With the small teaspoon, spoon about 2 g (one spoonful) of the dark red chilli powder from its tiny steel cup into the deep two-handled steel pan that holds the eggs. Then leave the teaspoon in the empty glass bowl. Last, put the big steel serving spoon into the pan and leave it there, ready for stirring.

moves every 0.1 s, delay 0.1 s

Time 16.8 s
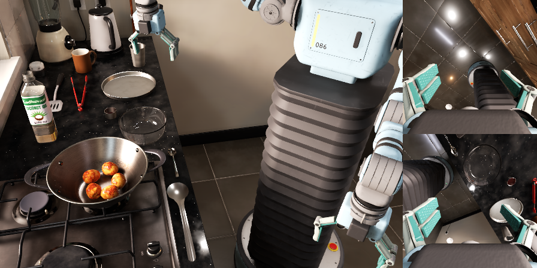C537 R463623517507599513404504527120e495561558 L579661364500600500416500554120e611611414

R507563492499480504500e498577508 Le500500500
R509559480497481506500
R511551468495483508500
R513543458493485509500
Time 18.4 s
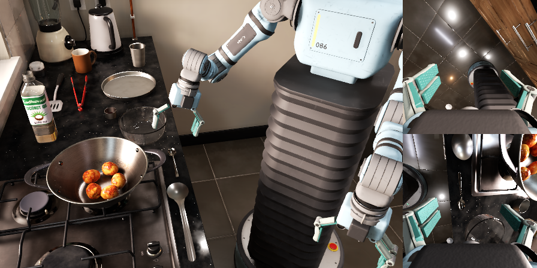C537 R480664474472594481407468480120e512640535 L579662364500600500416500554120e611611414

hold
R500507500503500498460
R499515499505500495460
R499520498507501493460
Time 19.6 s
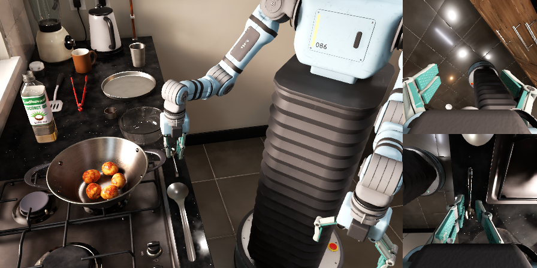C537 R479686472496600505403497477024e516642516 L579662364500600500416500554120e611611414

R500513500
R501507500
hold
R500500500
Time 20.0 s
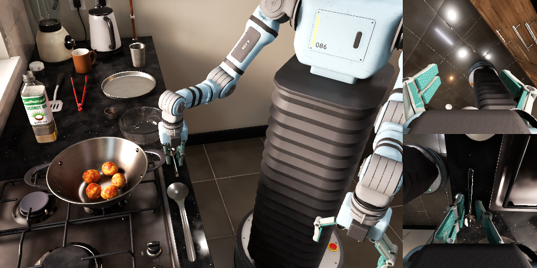C537 R479692472498600509403500477024e517642513 L579662364500600500416500554120e611611414

hold
R500500500500500500476
hold
hold
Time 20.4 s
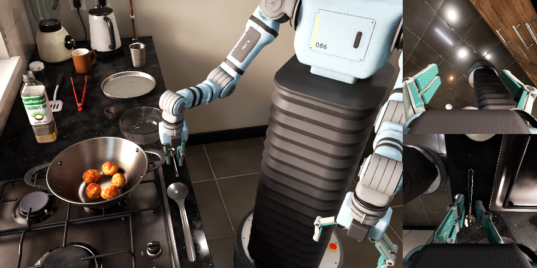C537 R479692472498600508403500477022e517643513 L579662364500600500416500554120e611611414

hold
hold
hold
hold
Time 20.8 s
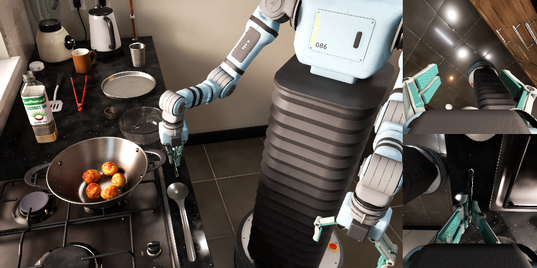C537 R479692472498600508403500477005e517643513 L579662364500600500416500554120e611611414

hold
R501491503499501501500
R501482506498503503500
R502477513497506507500
R503478520496508510500
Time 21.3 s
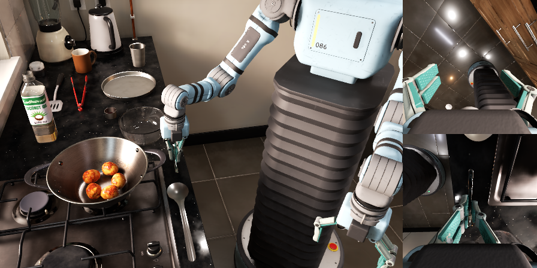C537 R479687473494600506402496480005e517643516 L579662364500600500416500554120e611611414

R505479524495510512500
R505480526494512513500
R505482528494512513500
R504483529495512513500
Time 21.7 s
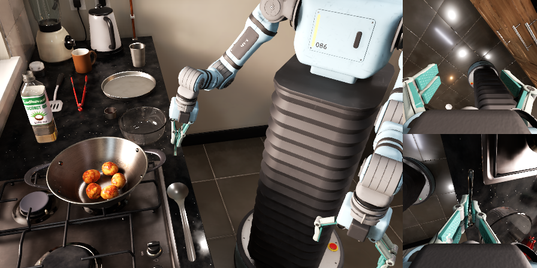C537 R481678483476597499403476496005e518645532 L579662364500600500416500554120e611611414

R502485529495512513500
R500486530495513514500
R497488531495513515500
R495489532495513515500
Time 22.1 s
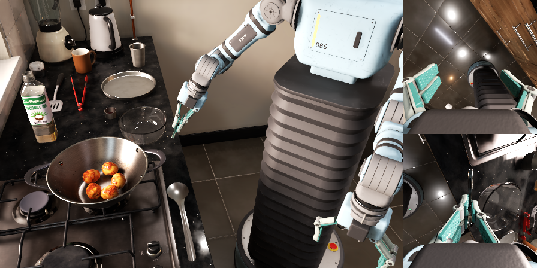C537 R481671495456590497411457515005e517640551 L579662364500600500416500554120e611611414

R492491533494512515500
R491493532494512514500
R490494532494512514500
R488494534494512515500
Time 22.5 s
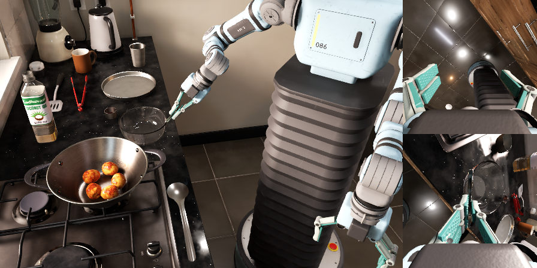C537 R478668509438578498426442534005e515627568 L579661364500600500416500554120e611611414

R487495534494512515500
R486497534493512515500
R484498534492511514500
R480499533491511514500
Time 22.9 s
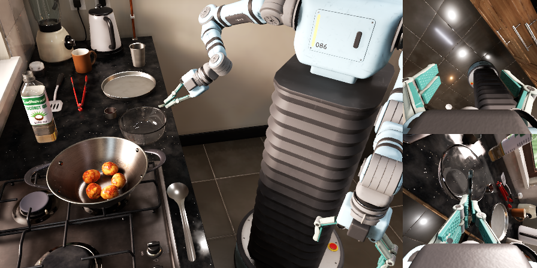C537 R472667522423564501446434552005e511611577 L579662364500600500416500554120e611611414

R475500531490510514500
R472500528489510514500
R468500524487509513500
R462500521486508512500
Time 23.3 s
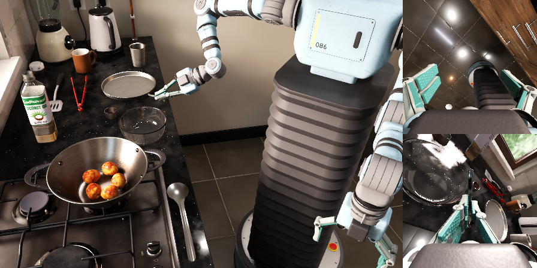C537 R461667534412548503467435568005e506601577 L579662364500600500416500554120e611611414

R458500516485506510500
R455498511483505509500
R453497507481504508500
R452495503481502506500
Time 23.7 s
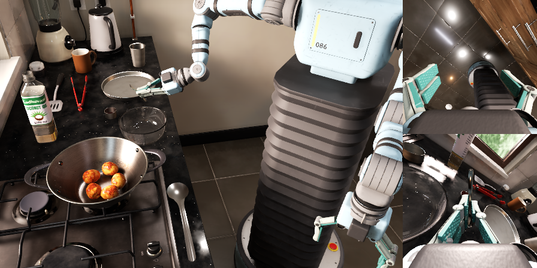C537 R443667539407536500481449584005e505600577 L579661364500600500416500554120e611611414

R450493502480501505500
R453492501481501504500
R457491500482501503500
R463491499484500502500
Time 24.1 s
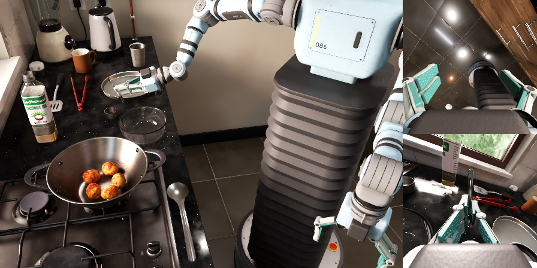C537 R423664539405529493485473595005e506604575 L579662364500600500416500554120e611611414

R472493500488500502500
R480495500491500502500
R491497500
hold
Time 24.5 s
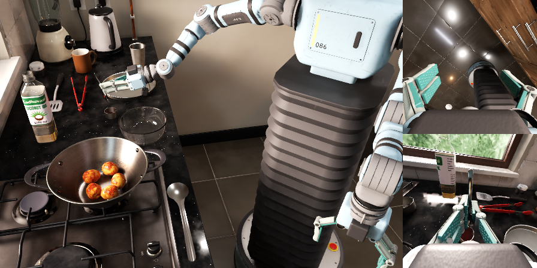C537 R412662539404526488485488598005e506610573 L579662364500600500416500554120e611611414

hold
R500500500
R500505500e500505500 L500505500e500505500
R500512500e499511500 L500512500e500513500
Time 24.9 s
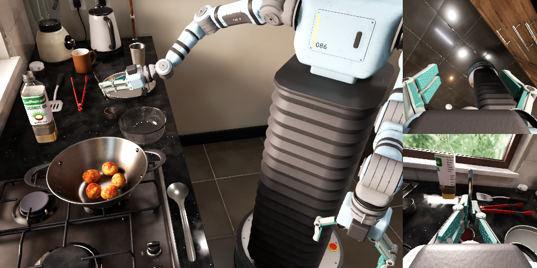C537 R412662539404526488485489598005e506611573 L579662364500600500416500554120e611611414

R500517500e499516500 L500517500e500518500
R499514500e499514500 L500514500e500516500
R500508500 L500508500
R500501500
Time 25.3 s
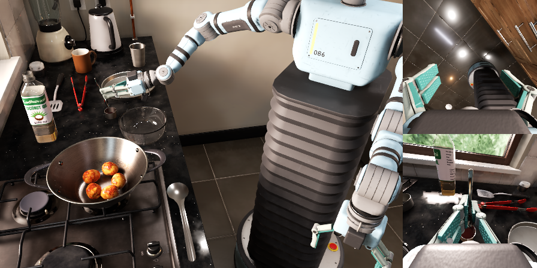C537 R411668539404526488485489598005e506616573 L579668364500600500416500554120e611617414

hold
hold
hold
R500507501499500502500
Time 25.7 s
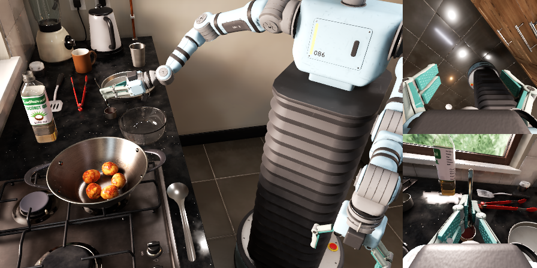C537 R412668539404526488485489598005e506617573 L579668364500600500416500554120e611617414

R500514502498499504500
R502518500502499507500
R504519498506499509500
R503516497505500506500
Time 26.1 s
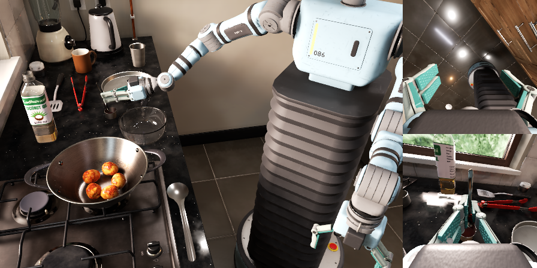C537 R412674539403519488485486598005e510626570 L579668364500600500416500554120e611617414

R501512498503500501500
R498506499502500494500
R496502500503500488500
R496501499504500484500
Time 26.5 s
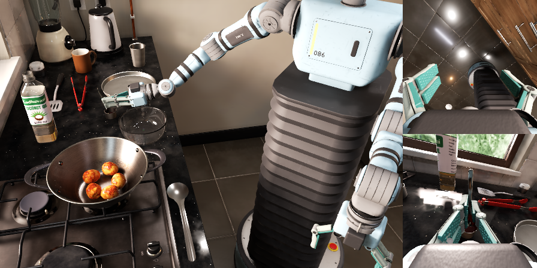C537 R411678538403521489485482597005e513633566 L579668364500600500416500554120e611618414

R496501499504499483500
R496501499503499483500
R496501499502499484500
R498501499501500486500
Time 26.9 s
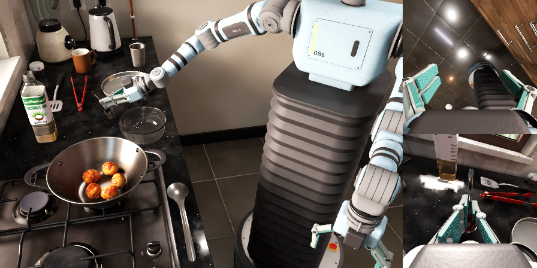C537 R410678538410543489479481596005e507624569 L579668364500600500416500554120e611617414

R501501500499502488500
R502501501497503489500
R502501502496503489500
R499498503496508490500
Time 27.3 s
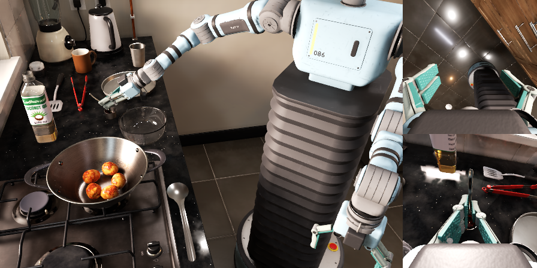C537 R409679538419557490479486597005e503618568 L579668364500600500416500554120e611617414

R497494503496512490500
R496495502496512489500
R495497502497510489500
R494499502497509490500
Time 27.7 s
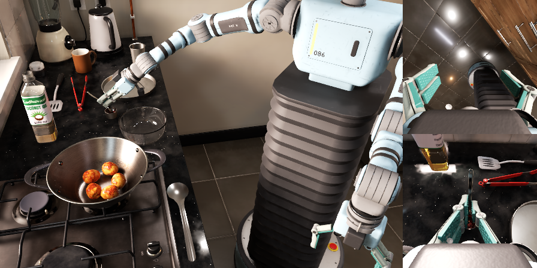C537 R408677539427569498492494599005e500615566 L579668364500600500416500554120e611618414

R495499502497508490500
R495499503497508490500
R494498503498508490500
R493495503499505489500
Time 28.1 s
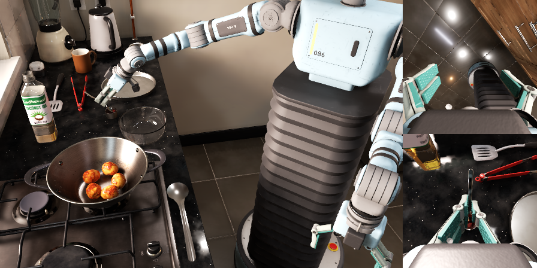C537 R406677540439579503502498600005e498619558 L579668364500600500416500554120e611618414

R490491503500503489500
R494492500499501491500
R499497497500500495500
hold
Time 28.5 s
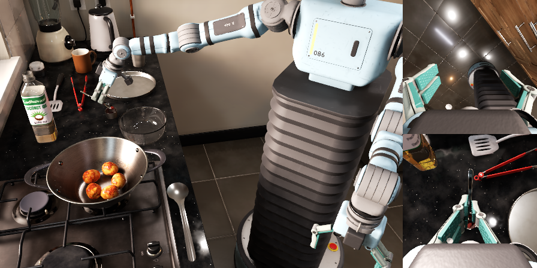C537 R403675540452587502505500600005e491615542 L579668364500600500416500554120e611618414

hold
hold
hold
hold
